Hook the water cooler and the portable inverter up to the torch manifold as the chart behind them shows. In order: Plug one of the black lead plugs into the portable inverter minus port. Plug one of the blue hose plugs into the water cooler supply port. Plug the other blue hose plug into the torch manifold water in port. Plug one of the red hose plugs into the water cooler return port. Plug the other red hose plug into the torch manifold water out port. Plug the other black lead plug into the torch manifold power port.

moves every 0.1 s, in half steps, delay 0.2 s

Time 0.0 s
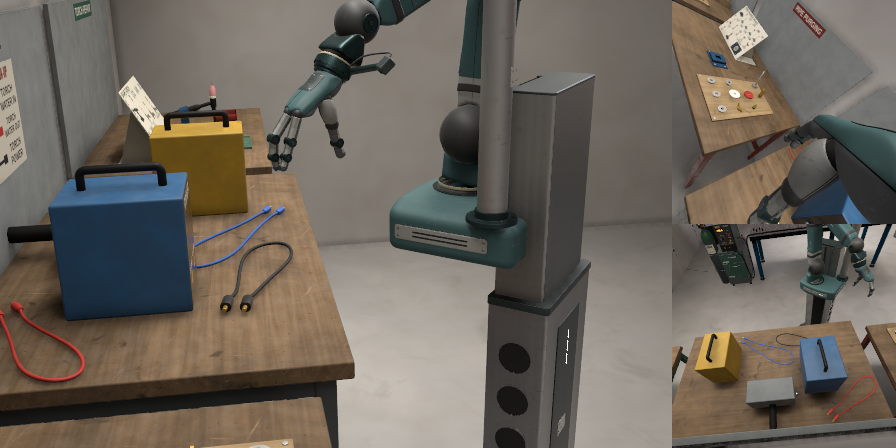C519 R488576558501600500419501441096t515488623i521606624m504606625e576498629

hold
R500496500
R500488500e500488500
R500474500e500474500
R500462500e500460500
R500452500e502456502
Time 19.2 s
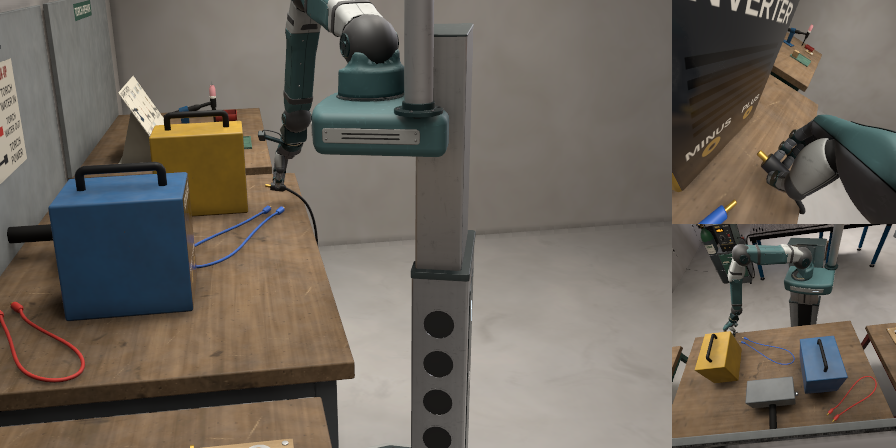C519 R455649779480598491491507599015t516532624i523563625m505562625e485516723

R461500470514486502500
R454500467514484502500
R460500474510486500500
R467500485504492501500
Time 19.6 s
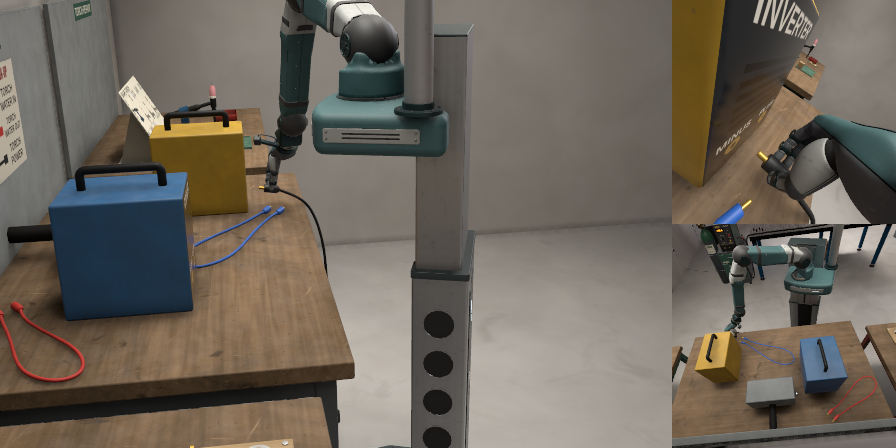C519 R448649774479598498482499598015t516532624i523563625m505562625e480516721

R481500495
R491498497500498500500
hold
hold
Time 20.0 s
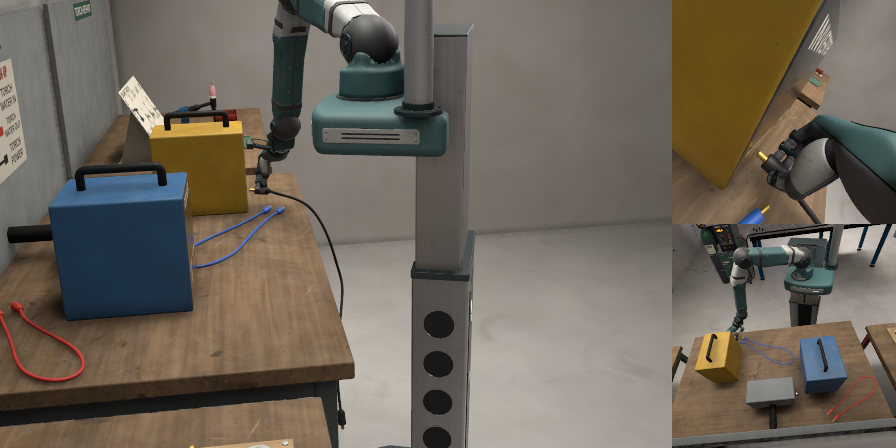C519 R444649773479598499478497598015t516532624i523563625m505562625e478517720

hold
hold
hold
hold
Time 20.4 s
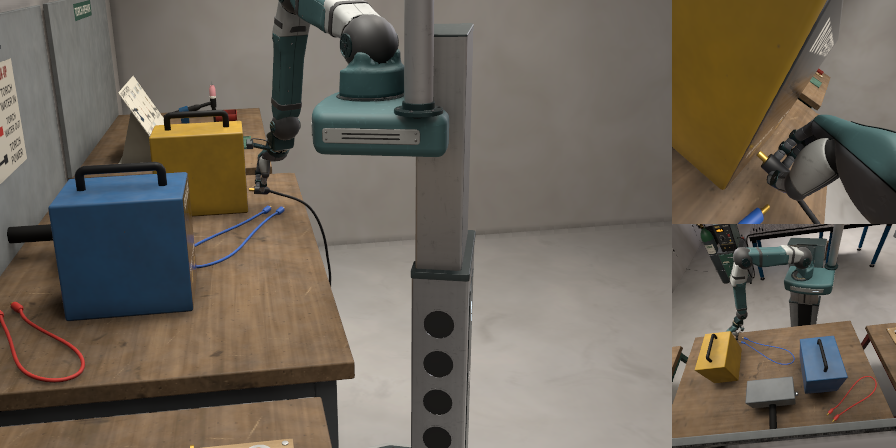C519 R444649773479598499478497598015t516532624i523563625m505562625e478517720

hold
hold
hold
hold
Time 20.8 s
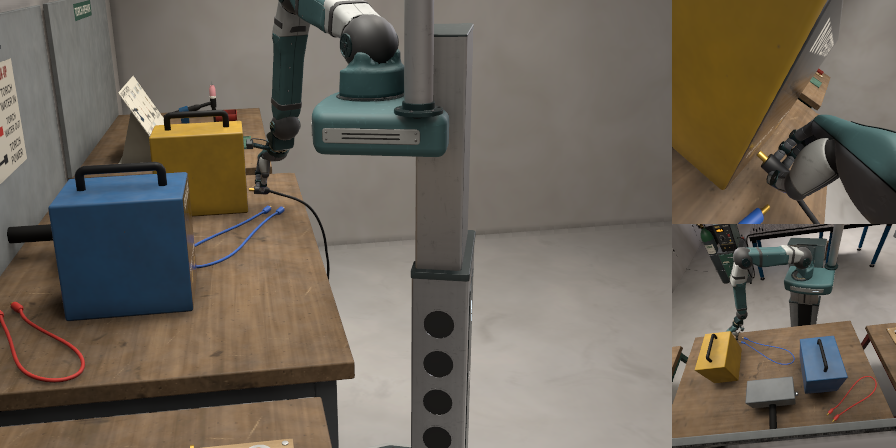C519 R444649773479598499478497598015t516532624i523563625m505562625e478517720

hold
hold
hold
hold
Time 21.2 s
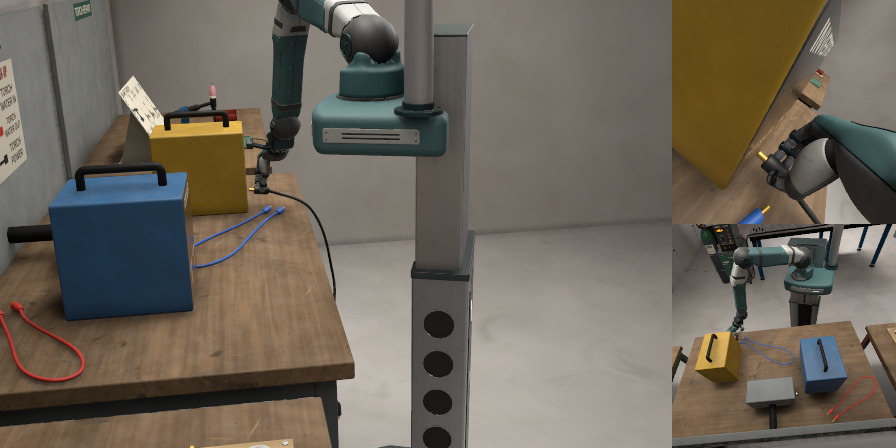C519 R444649773479598499478497598015t516532624i523563625m505562625e478517720

R500500500
hold
hold
hold
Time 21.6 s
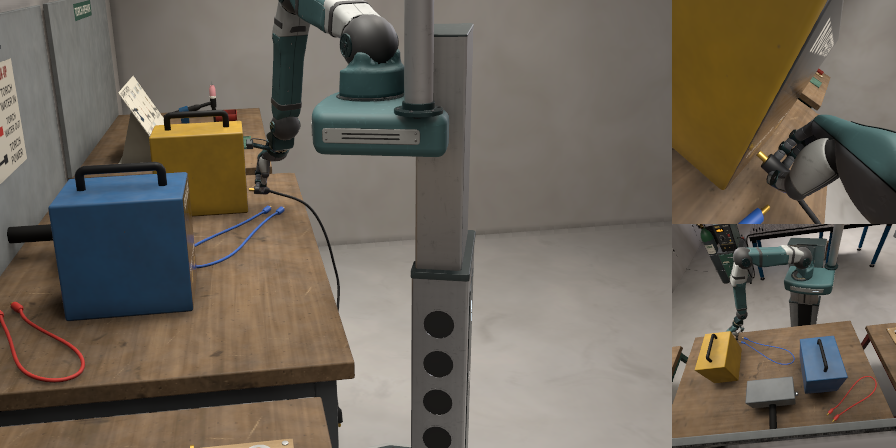C519 R444649773479598499478497598015t516532624i523563625m505562625e478517720

hold
hold
hold
Rt503532485i497479491
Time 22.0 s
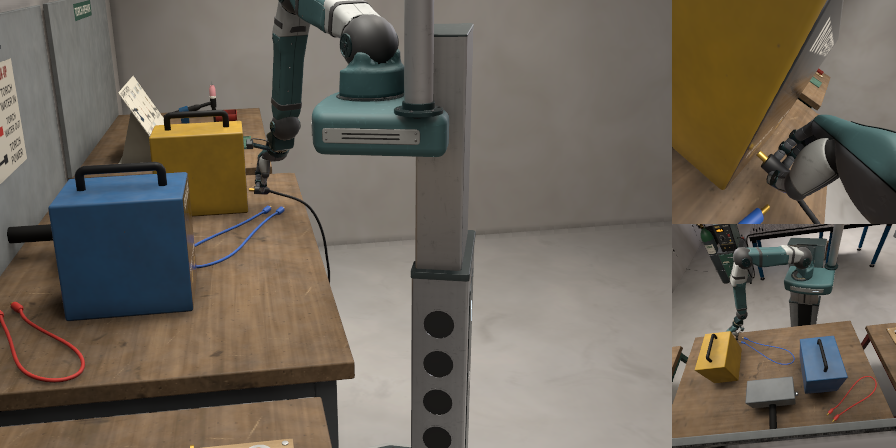C519 R444649773479598499478497598015t516532624i523563625m505562625e478517720

hold
hold
hold
hold
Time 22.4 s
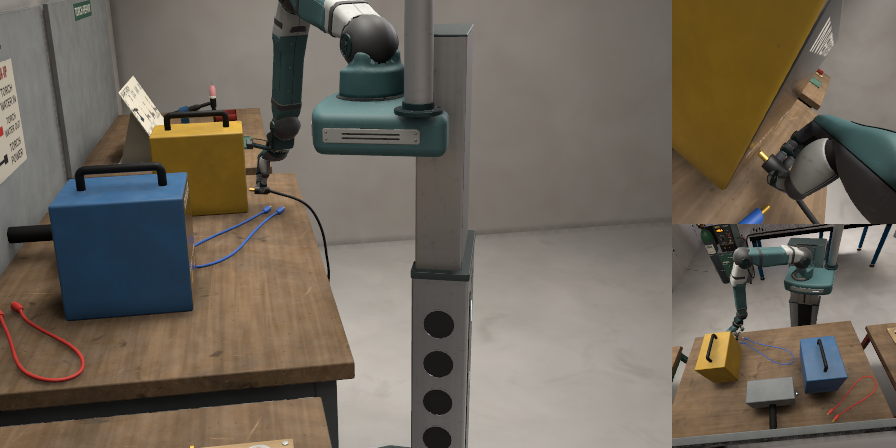C519 R444649773479598499478497598015t516532624i519563625m505562624e478517720

hold
Ri501479492m500490496
hold
hold
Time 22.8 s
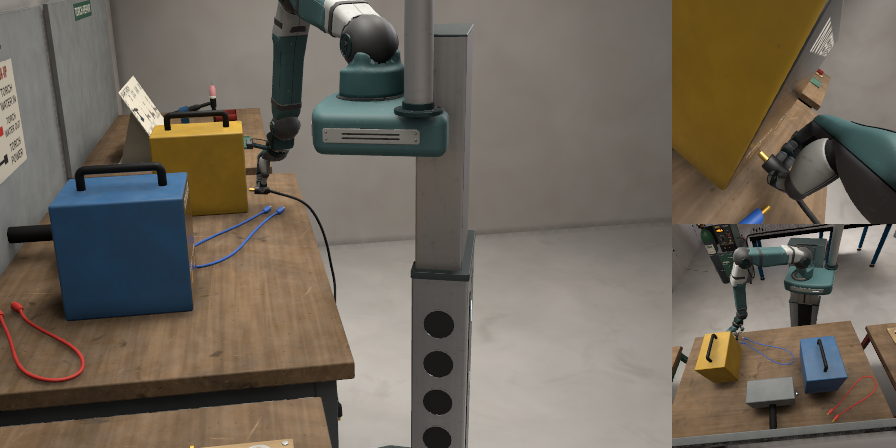C519 R444649773479598499478497598015t516532624i519563625m504562624e478517720

hold
hold
hold
Rt502532485
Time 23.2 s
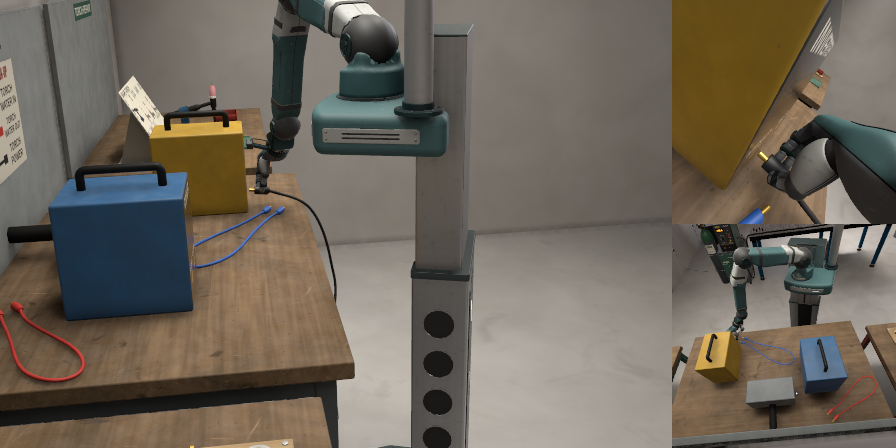C519 R444649773479598499478497598015t516532624i520563625m504562624e478517720

hold
hold
hold
hold
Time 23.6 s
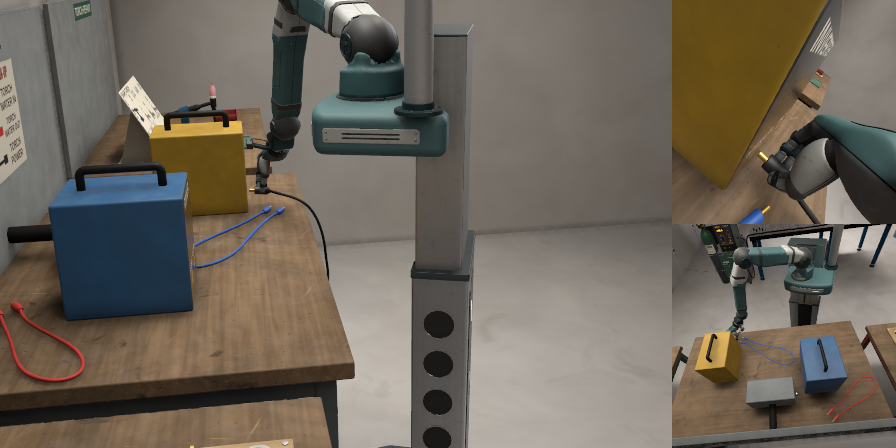C519 R444649773479598499478497598015t515532623i520563625m504562624e478517720

hold
hold
hold
hold
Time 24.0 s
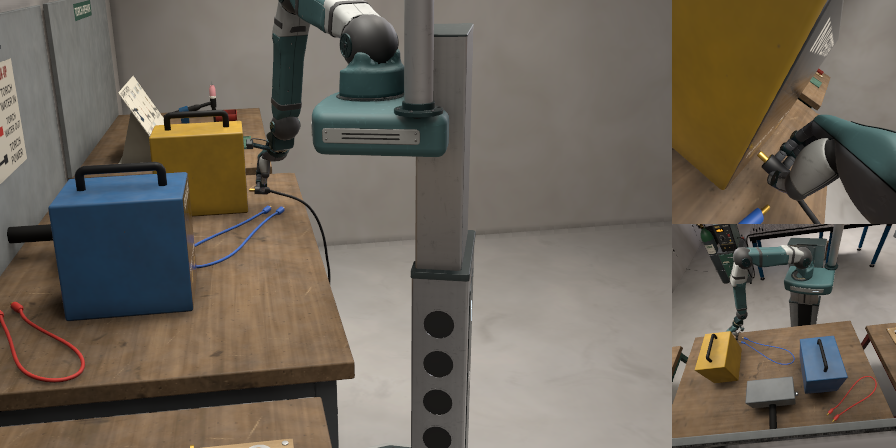C519 R444649773479598499478497598015t515532623i520563625m504562624e478517720

hold
hold
hold
hold
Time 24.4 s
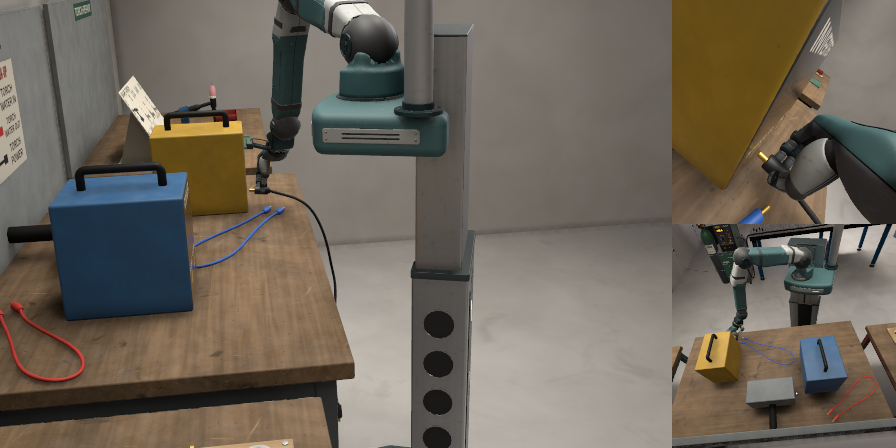C519 R444649773479598499478497598015t515532623i520563625m504562625e478517720

hold
hold
hold
hold
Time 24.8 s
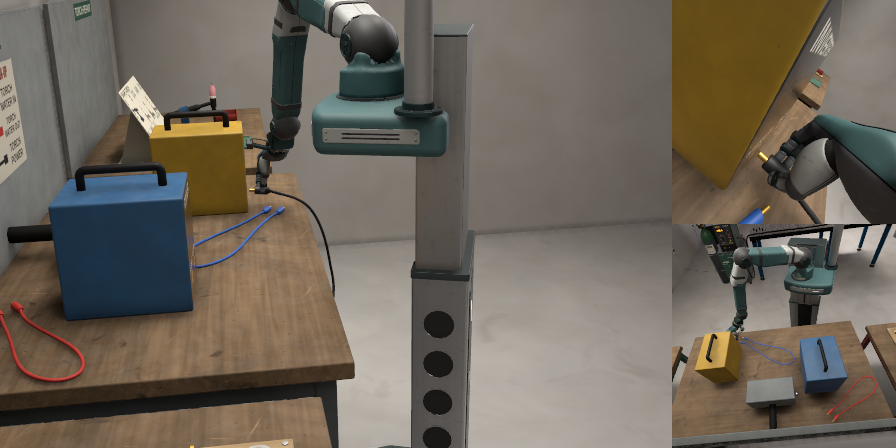C519 R444649773479598499478497598015t515532623i520563625m504562625e478517720

hold
hold
hold
hold
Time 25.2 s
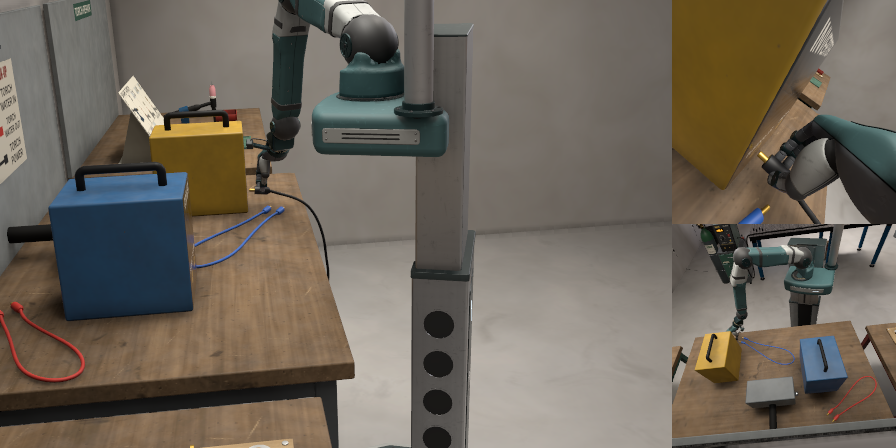C519 R444649773479598499478497598015t515532623i520563625m504562625e478517720

hold
hold
hold
hold
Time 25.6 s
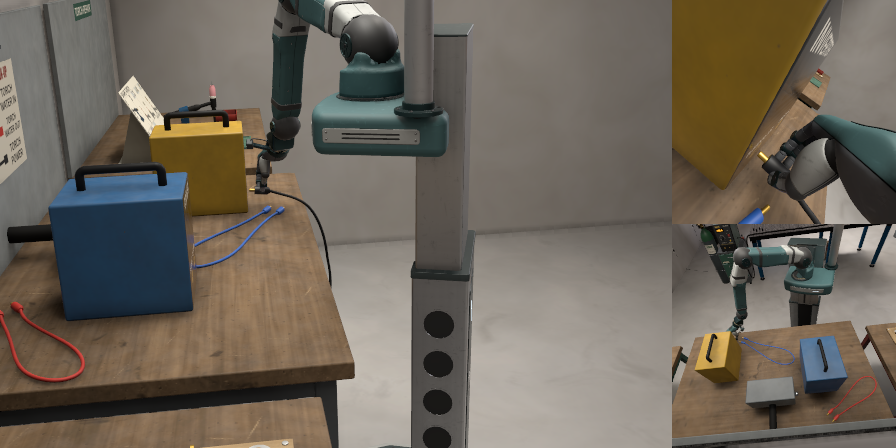C519 R444649773479598499478497598015t515532623i520563625m504562625e478517720

hold
Rt502532485m500490496
hold
hold
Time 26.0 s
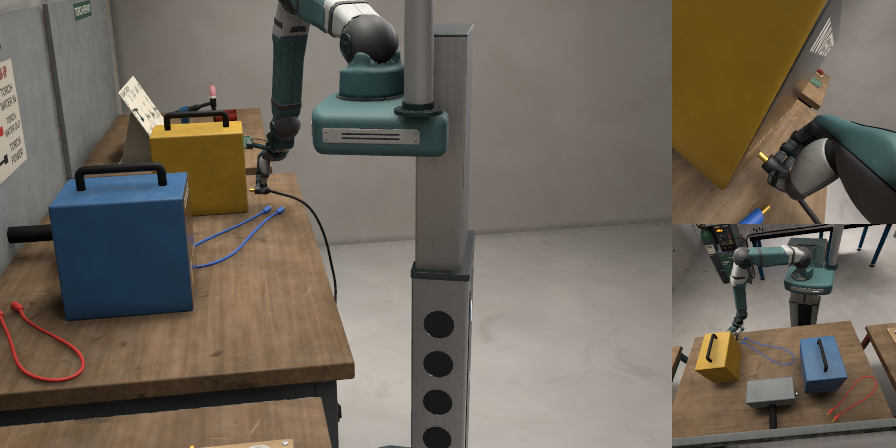C519 R444649773479598499478497598015t515532623i520563625m504562625e478517720

hold
hold
hold
hold
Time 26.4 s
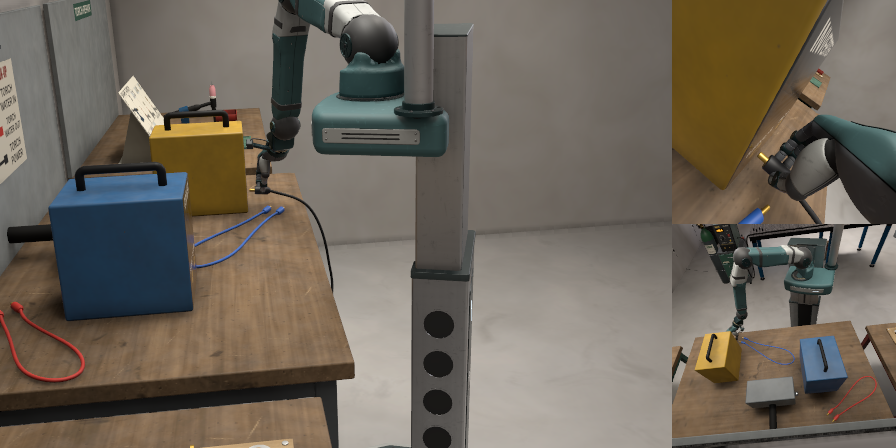C519 R444649773479598499478497598015t514533623i520563625m503563625e478517720

hold
hold
hold
hold
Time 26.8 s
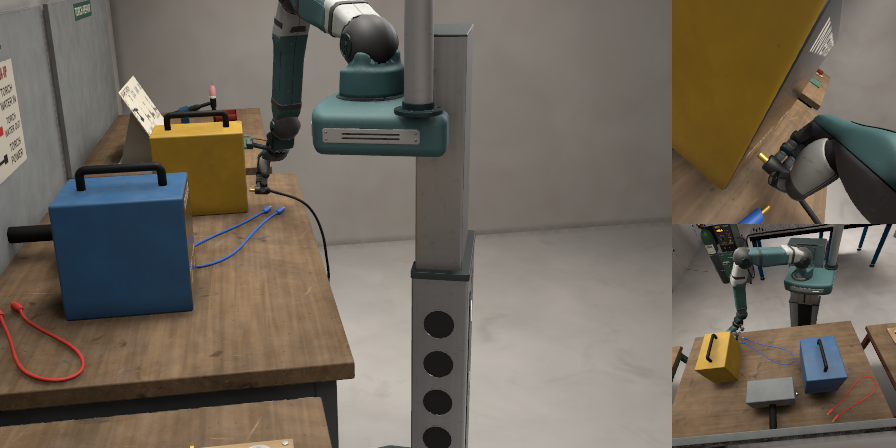C519 R444649773479598499478497598015t514533623i520563625m503563625e478517720

hold
hold
hold
hold
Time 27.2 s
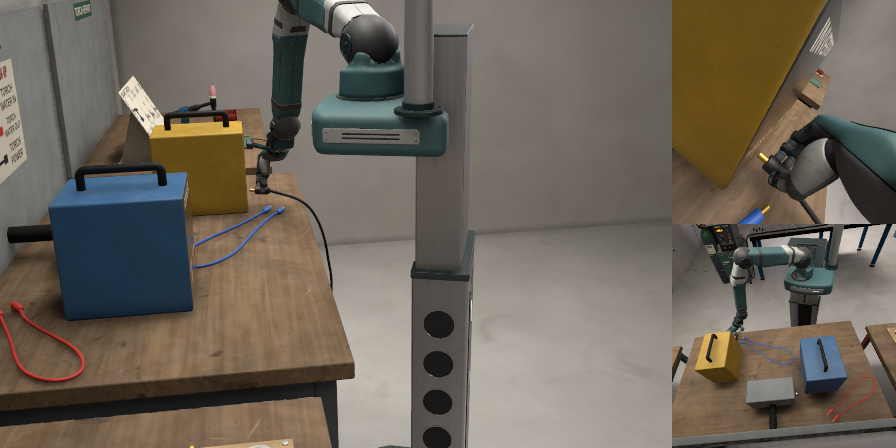C519 R444649773479598499478497598015t514533623i520563625m503563625e478517720

hold
hold
hold
hold
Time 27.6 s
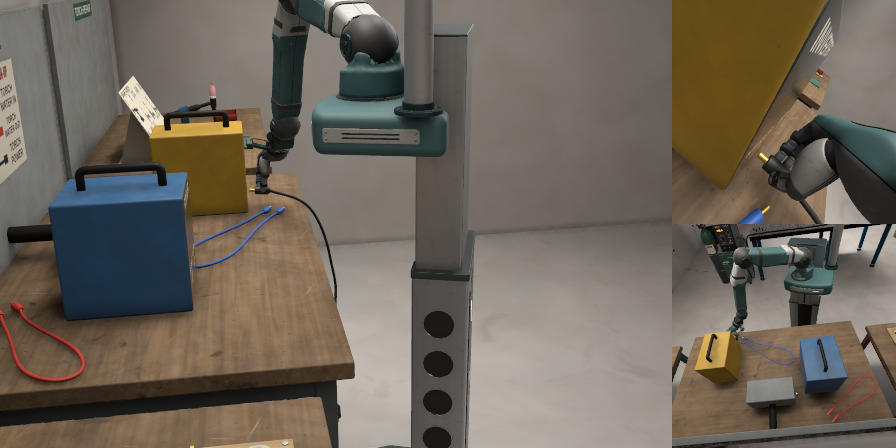C519 R444649773479598499478497598015t514533623i520563625m503563625e478517720

hold
hold
hold
hold
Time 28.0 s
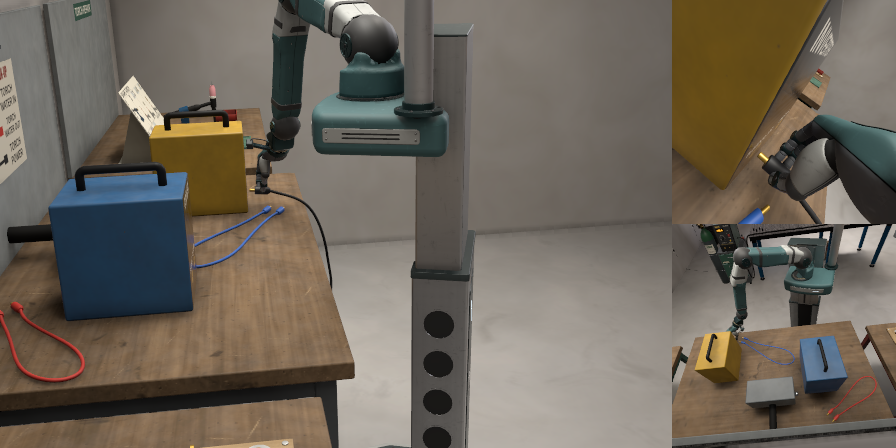C519 R444649773479598499478497598015t514533623i520563625m503563625e478517720

hold
hold
hold
hold
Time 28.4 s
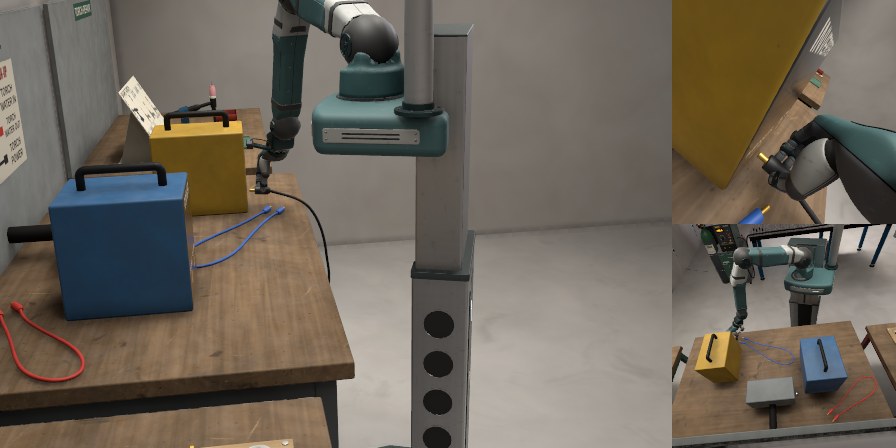C519 R444649773479598499478497598015t514533623i520563625m503563625e478517720

hold
hold
hold
hold
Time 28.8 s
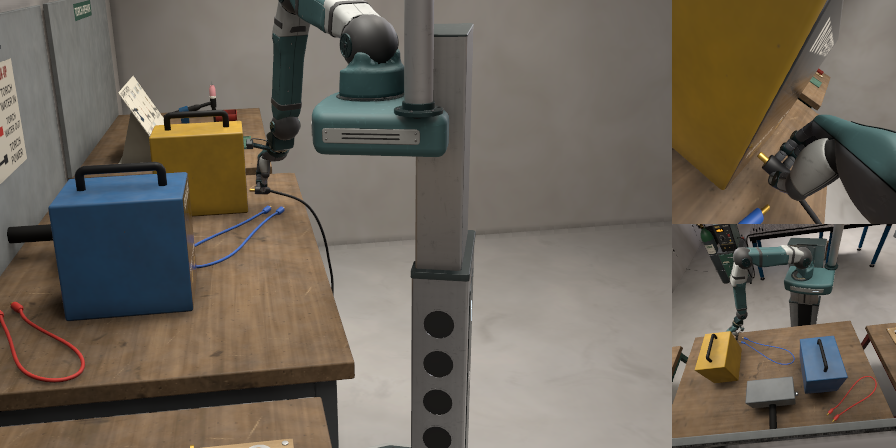C519 R444649773479598499478497598015t514533623i520563625m503563625e478517720

hold
hold
hold
hold
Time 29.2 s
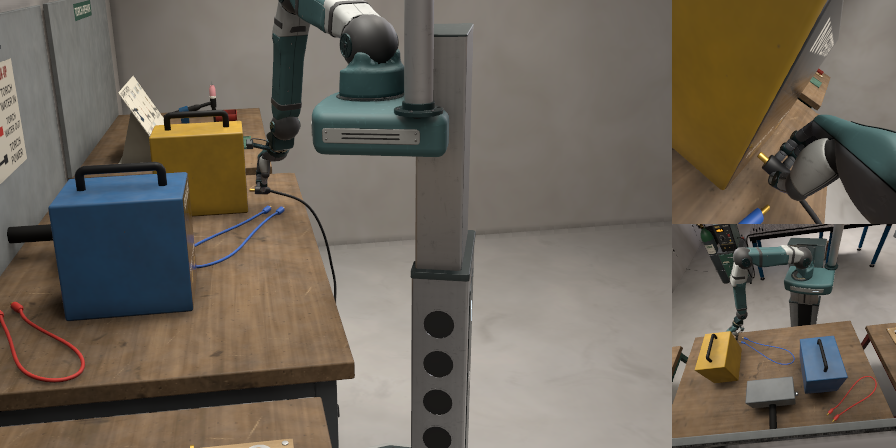C519 R444649773479598499478497598015t514533623i520563625m503563625e478517720

hold
hold
hold
hold
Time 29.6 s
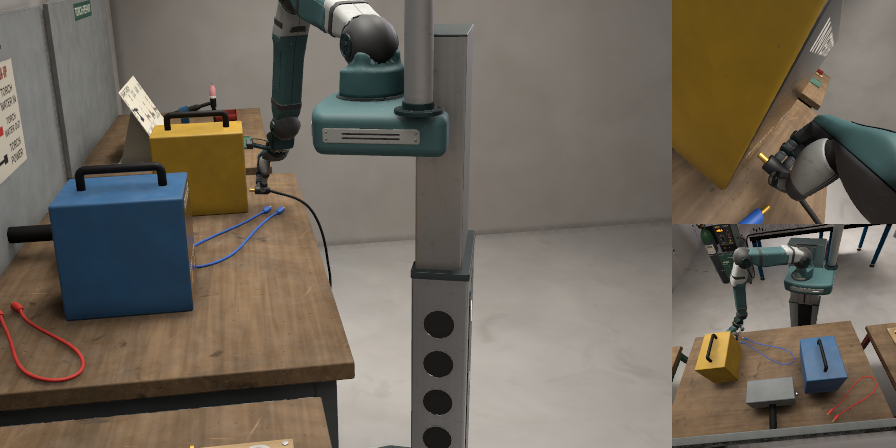C519 R444649773479598499478497598015t514533623i520563625m503563625e478517720

hold
hold
hold
R496498503495498497500
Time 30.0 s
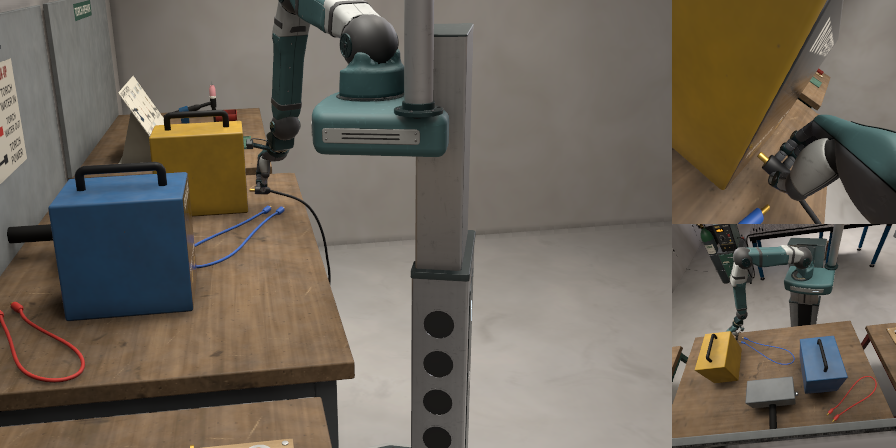C519 R444649773479598499478497598015t514533623i520563625m503563625e478517720

R492498503491496491500
R492498503491496493500
hold
hold
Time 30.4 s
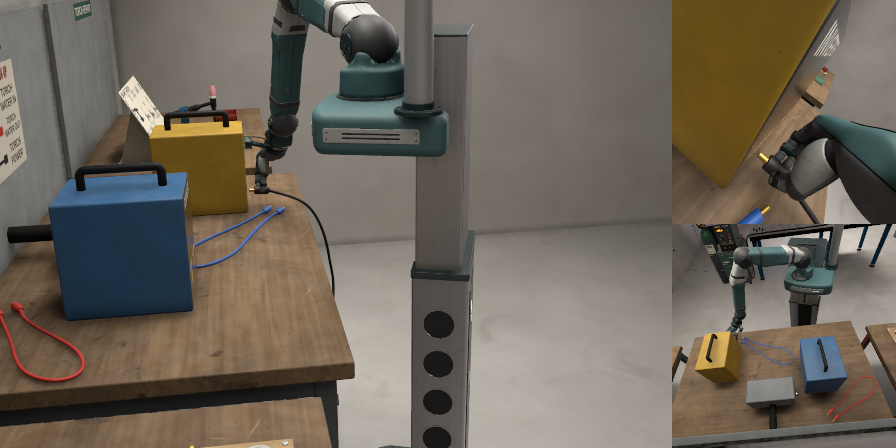C519 R443649773483598494476502597015t514533623i520563625m503563625e478516719

hold
hold
R496500499498500498500
R494500499
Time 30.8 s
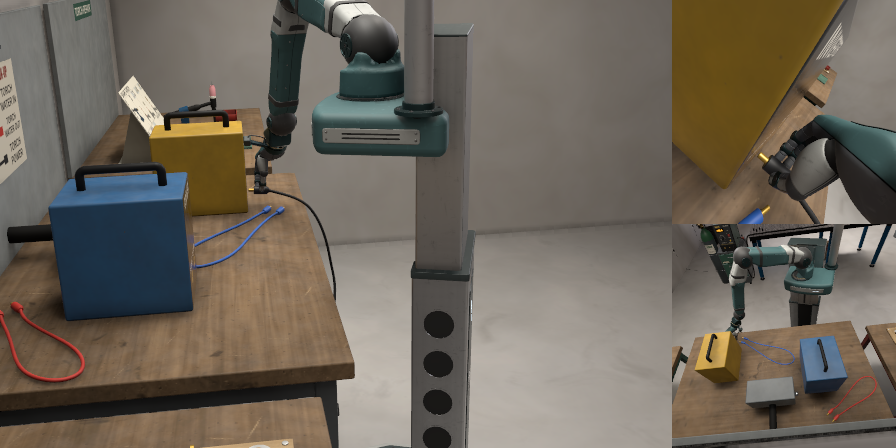C519 R443649773483598493476503597015t513533623i520563625m503563625e478516719

R492498499498500498500
R492498499498500500500
R492498499498500500500
hold
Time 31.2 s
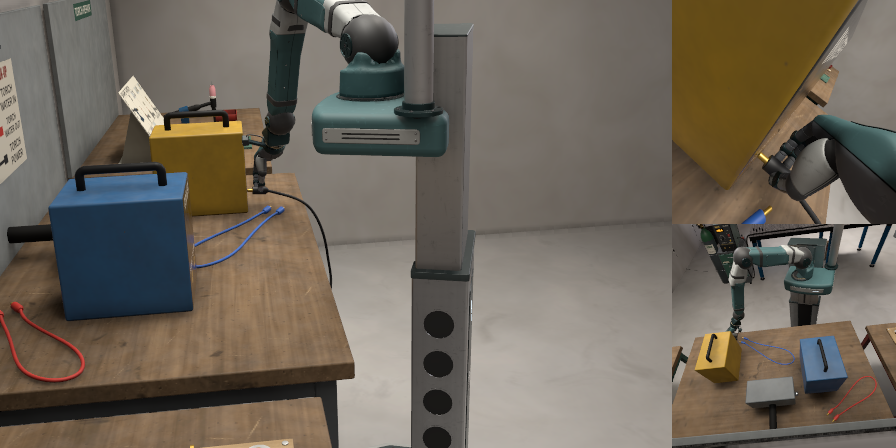C519 R441649773483598491476505597015t513533623i520563625m503563625e477516719

hold
R498500498
hold
hold
